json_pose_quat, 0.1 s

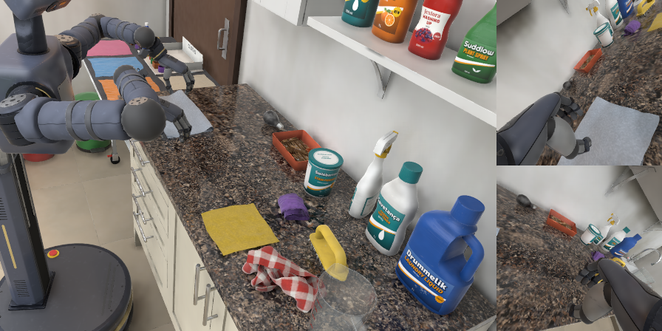R 429 -64 857, 14 -2 -99, 98 -16 14, 44, tips 15 17 125, 21 76 125, 4 77 126, -13 77 122, -27 78 109. L 450 266 856, 14 -3 -99, -97 21 -14, 44, tips 15 -18 124, 21 -76 125, 4 -76 125, -13 -76 121, -28 -79 109. Base. Camera 412 -1155 1509, 20 80 -56, 98 -15 12
{"right": {"position": [0.429, -0.064, 0.857], "rotation": [0.054, 0.760, 0.645, 0.047], "gripper": 0.044, "thumb": [0.015, 0.017, 0.125], "index": [0.021, 0.076, 0.125], "middle": [0.004, 0.077, 0.126], "ring": [-0.013, 0.077, 0.122], "little": [-0.027, 0.078, 0.109]}, "left": {"position": [0.450, 0.266, 0.856], "rotation": [0.045, -0.625, 0.777, -0.054], "gripper": 0.044, "thumb": [0.015, -0.018, 0.124], "index": [0.021, -0.076, 0.125], "middle": [0.004, -0.076, 0.125], "ring": [-0.013, -0.076, 0.121], "little": [-0.028, -0.079, 0.109]}, "base": [0.000, 0.000, 0.000]}

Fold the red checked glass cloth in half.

{"right": {"middle": [0.004, 0.077, 0.125], "little": [-0.027, 0.079, 0.109]}, "left": {"rotation": [0.045, -0.626, 0.777, -0.054], "index": [0.021, -0.077, 0.125], "middle": [0.005, -0.076, 0.125]}, "base": [0.000, 0.000, -0.092]}
